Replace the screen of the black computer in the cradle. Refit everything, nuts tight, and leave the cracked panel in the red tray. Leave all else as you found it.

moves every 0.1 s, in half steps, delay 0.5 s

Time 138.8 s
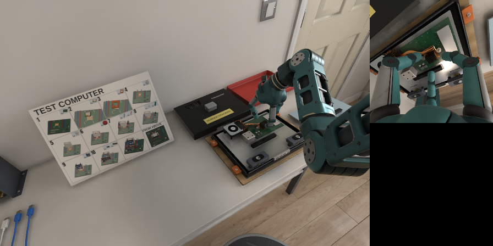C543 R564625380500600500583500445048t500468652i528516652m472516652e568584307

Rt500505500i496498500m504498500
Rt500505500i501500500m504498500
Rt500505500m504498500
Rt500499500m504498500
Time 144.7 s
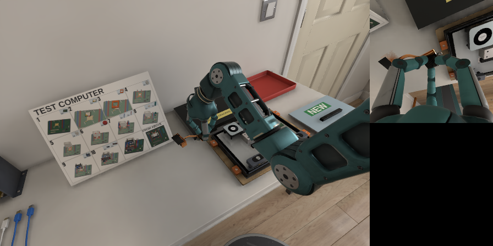C543 R500617360498600499591501459020t500483652i515509649m483510651e549585301

R429550478501494504500t499526484i479486486m527478478
R462574488t499526484i479486486m527477478
R489584495500498502500t499526484i479486486m527477478
R504570501t499526484i479486486m527477478
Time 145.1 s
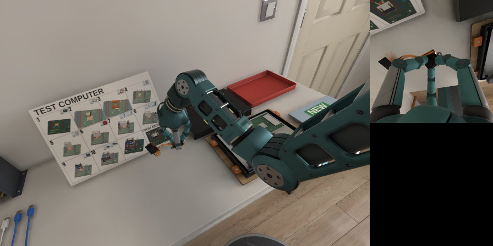C543 R477617353497600498594502465020t500483652i515509649m483510651e539582303

R504540501t499526484i479486486m527477478
R502518500t499526484i479486486m527477478
Rt499526484i479486486m527477478
Rt499526485i480487487m527477478
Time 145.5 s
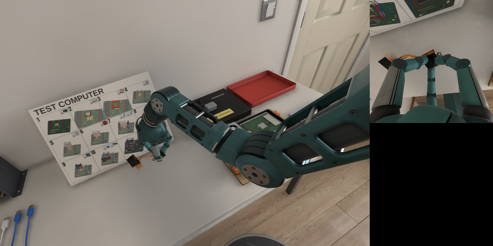C543 R462627348496600498595503469020t500483652i515509649m483510651e532579303

Rt499526485i480487487m527477478
Rt499520490i484490491m521482485
R502500500t500507497i494496497m508493496
Rt500499500i501500500m499500500
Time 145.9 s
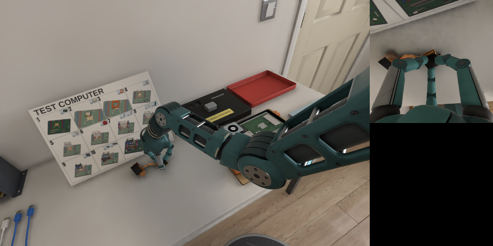C543 R462637348496600498595503469020t500483651i515509649m483510651e533580303

R500500500
Rt500499500i501501500m499501500
Rt500499499i502501500m499501499
Rt500493500i506503501m496503500
Rt500485500i512507502m489506500
R500498502t500482500i517510502m485509501
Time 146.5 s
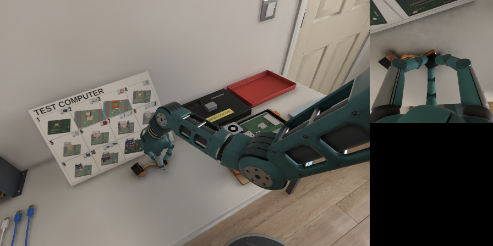C543 R462637348496600498595504469022t500481652i516509650m482510652e533580302

R500480500t500482500i518511502m484509501
R502458500t500483500i518510501m484509500
R508430502t500485500i515509500m487508500
R517414508500502498500i508505500
R547436519500506498500
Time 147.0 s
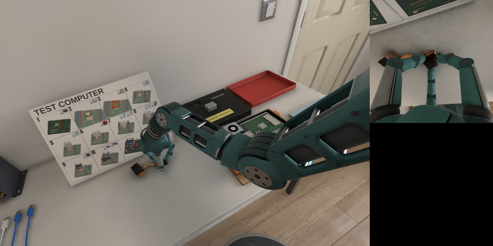C543 R462637348496600498595503469037t500473652i522513651m476514652e533580302

R579474532500510498500
R600500538500512498500
R604506539500510498500
R604506539501510496500
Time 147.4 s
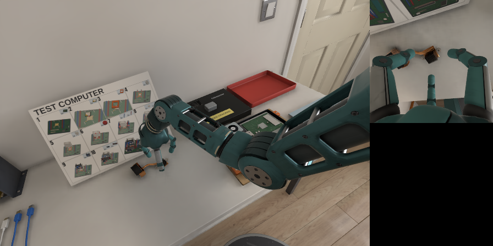C543 R463629348495600498595504469083t500450652i543525652m458524652e533580303

R602506539501512496500
R600506540501512496500
R600508540501510496500
R602506541500510498500
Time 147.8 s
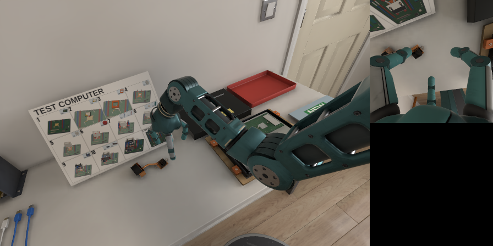C543 R477620354496600499593503463091t500446652i546527652m454527652e539582303

R604506539500512498500
R600506538501512496500
R596506537501510496500
R581506532500508498500
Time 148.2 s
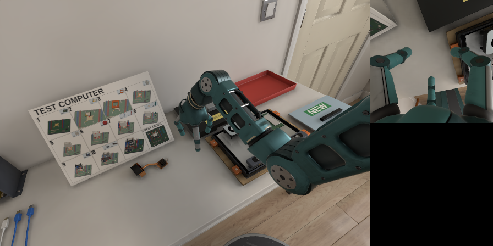C543 R498622362498600500590502456091t500446652i546527652m454527652e549585301

R560504523500506498500
R534502514500504498500
hold
hold
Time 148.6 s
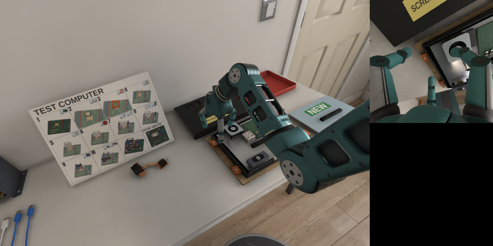C543 R520623371499600500586501449091t500446652i546527652m454527652e555585302

hold
hold
hold
R500512500t500505500i496498500m504498500
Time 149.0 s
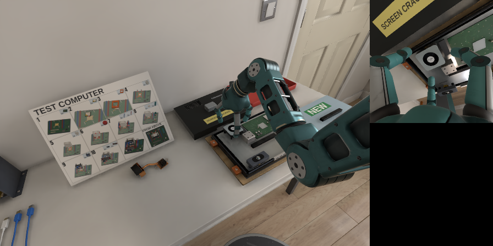C543 R533624376500600500584500445091t500446652i546527652m454527652e559585304

R500526500
R500530500t500505500i496498500m504497500
R500526500t500505500i496498500m504497500
R500516500t500505500i496497500m504498500
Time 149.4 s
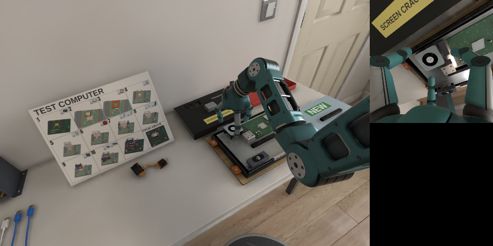C543 R533624376500600500583500445091t500446652i546527652m454527652e559585304

R500506500t500505500i496497500m504498500
Rt500505500i496497500m504498500
Rt500504500i496497500m504498500
Rt500504500i496497500m504498500
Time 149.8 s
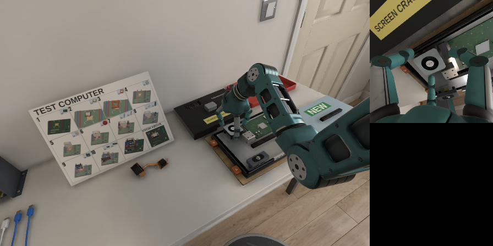C543 R533628376500600500583500445082t500451652i543525652m457525652e559585303

Rt500504500i496497500m504498500
Rt500499500i496497500m499500500
Rt500499500i495497500
Ri495497500
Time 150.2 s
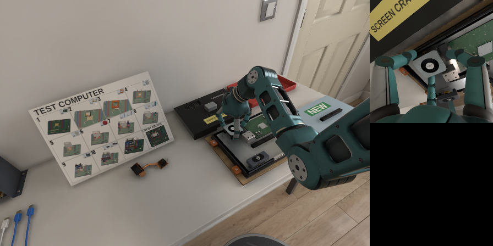C543 R533630376500600500583500445072t500457652i539522653m461522652e559586302

Ri495497500
Ri495497500
Ri495497500
Ri499500500
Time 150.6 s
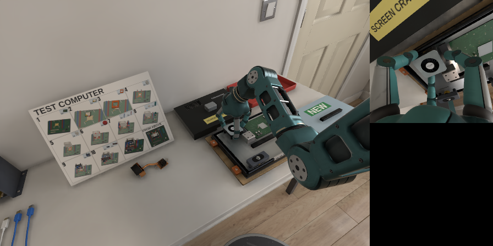C543 R533630376500600500583500445065t500459652i533519653m463522653e559586302

Rt500511498i487493495m514492497
Rt500521494i475486487m527485491
Rt500528490i467481480m534480484
hold
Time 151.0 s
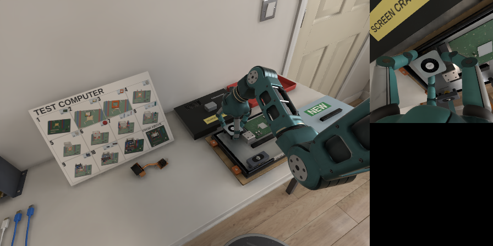C543 R533630376500600500583500445062t500458652i527516653m462522653e559586302

Rm533481485
Ri470483482
hold
hold
R498492498
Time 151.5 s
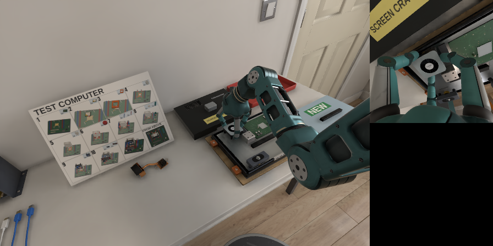C543 R534630376500600500583500445055t500461652i525514652m465520652e559586302

R498484498
R498478500
R498470500
R498474498
R500478500
R500486502
hold
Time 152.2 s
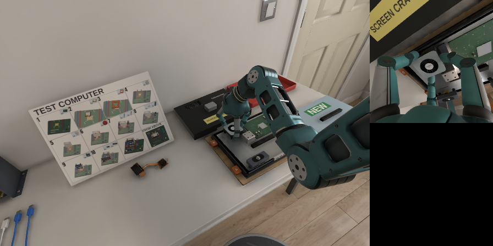C543 R534629376500600500583500445055t500461652i524514652m465520652e559586302

hold
hold
R479498491
R454498484500498500500
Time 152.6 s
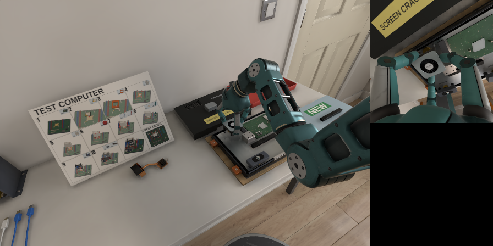C543 R533624376500600501583500445055t500461652i524514651m465520652e559585304

R424498475500494500500
R404496469500492500500
R395494465500490500500
R395494465500490502500
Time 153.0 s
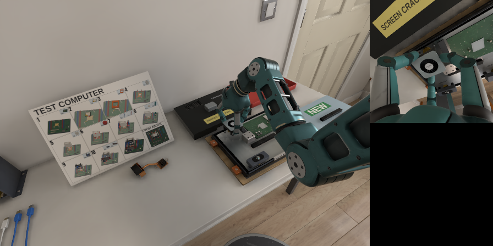C543 R533623376500600500583500445055t500461652i524514651m465520652e559585304

R395496465500492502500
R395498465500492502500
R397504465500492502500
R407516467500492502500
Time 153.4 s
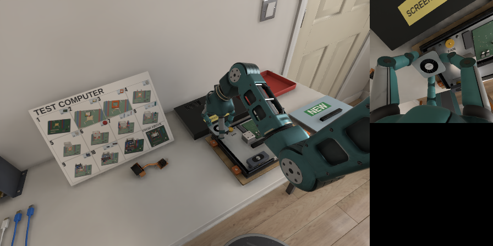C543 R516623370501600500586500448055t500461652i524514651m465520652e555585302

R441546479
R475572491
R498564500
R502538500
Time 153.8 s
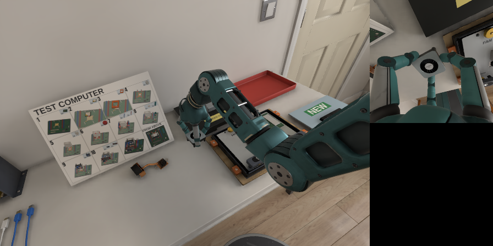C543 R494622363500600500589500454055t500461652i524514651m465520652e547584303

R502516500502500500500
hold
hold
Rt500520493i477487488m525485490
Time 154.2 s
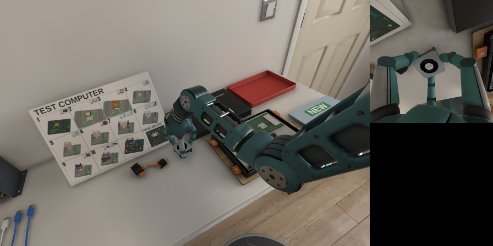C543 R483633359500600500590500456055t500461652i524514651m465520652e542583302

R500498500t500507498i492495497m509495498
Rt500499500i501500500m500500501
Rt500499500m499500500
Rt500499500i501501500m499501500
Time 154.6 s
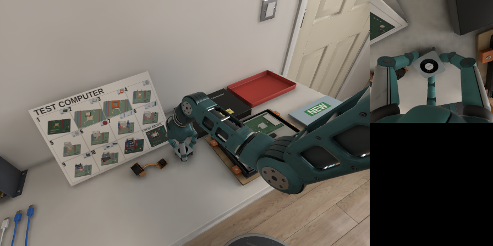C543 R483636359500600501590500456055t500462652i524514651m465520652e543583302

R500498500t500499500i501501500m499501500
R500490500t500495500i506503500m496502500
R500482500t500492500i512507500m494503500
R500474500t500494500i512507500m496502500
R500468500t500499500m499501500
R500478500t500502501m502499500
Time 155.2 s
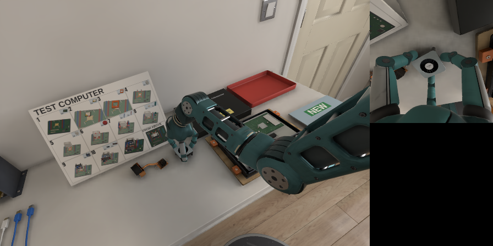C543 R483636359500600500590500456060t500459652i527515652m463522652e543583302

hold
R502500500
hold
R500496500t500503500i498499501m502499500
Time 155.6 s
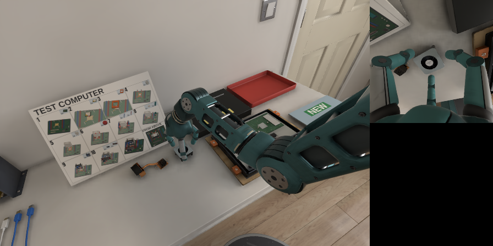C543 R483632359500600501590501456077t500452652i538522652m458524652e542583302

R500478500t500505500i493496501m507496500
R506458499t500505500i496498500m504497500
R534452501t500505500i495497500m504497500
R569460501500502500500t500506500i496498500m504497500
R594480500500504500500t500510497i487492496m513492496
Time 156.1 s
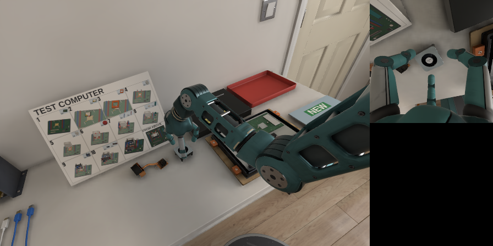C543 R483630359500600501590500456076t500454653i540523652m460523652e542583302

R606496501498504500500t500502500i498499500m502499500
R610504502498504500500m499500501
R608504501500504498500
R608504501500504498500t500499500
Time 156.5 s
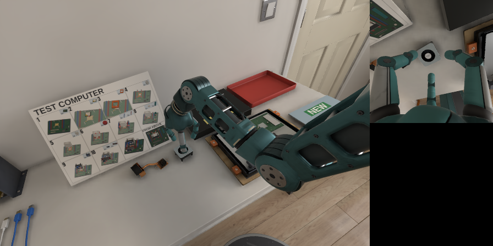C543 R486623359500600501590501456065t500459653i535520653m465520653e543583302

R608504501500504498500
R610504502498504498500
R608506501498504498500
R610506502500504498500
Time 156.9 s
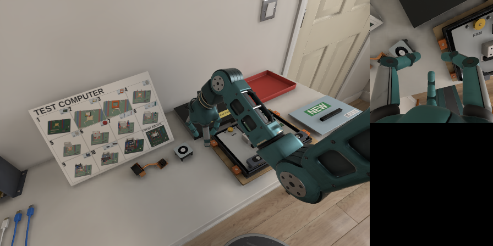C543 R504620359499600500589501454050t500465652i528516651m471517651e553586297

R608504501500504498500
R608504501500504498500
R608504501498504500500
R610504502498504500500
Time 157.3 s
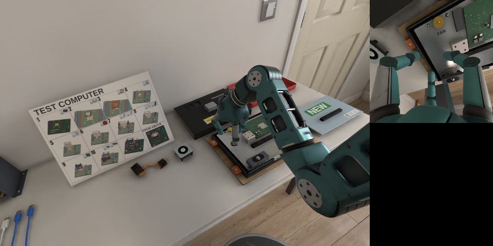C543 R527621360499600501588501452056t500464652i531518653m469518653e560588291

R610504502500504498500
R608504501500504498500
R602504500498504498500
R582504501498504498500
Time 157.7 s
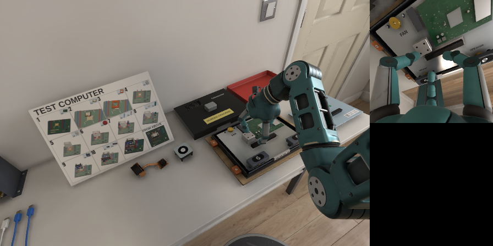C543 R553622360500600501586501449056t500463652i531518653m469518653e564588289

R557502500
R531500501
hold
hold
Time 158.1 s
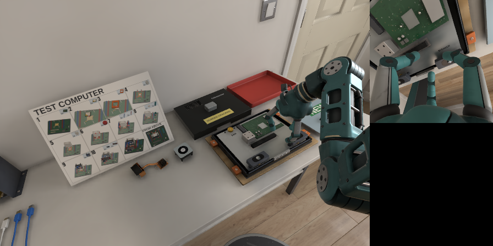C543 R576623360499600501584501446056t500463652i531518653m469518653e569588292

hold
hold
hold
R500514502500502500500t500505500i496497500m505497500
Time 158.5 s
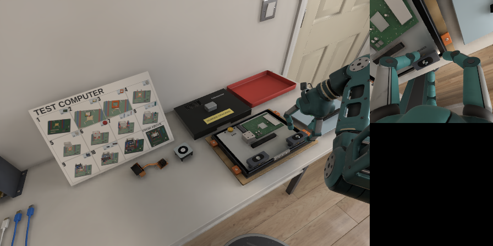C543 R589623360500600500583501445056t500463652i531518653m469518653e573587296

R500528502
R500532500t500505500i495497500m505497500
R500528500t500505500i495497500m505497500
R500518500t500505500i495497500m505497500
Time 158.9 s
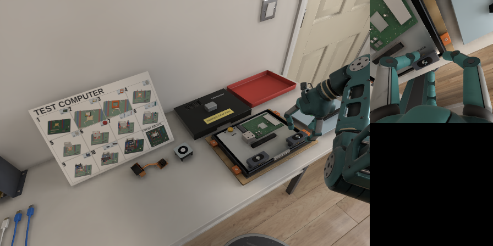C543 R590623360500600500583500445056t500463652i531518653m469518653e573587296

Rt500505500i495497500m505497500
Rt500505500i495497500m505497500
Rt500505500i495497500m505497500
R500500500t500505500i495497500m501500499
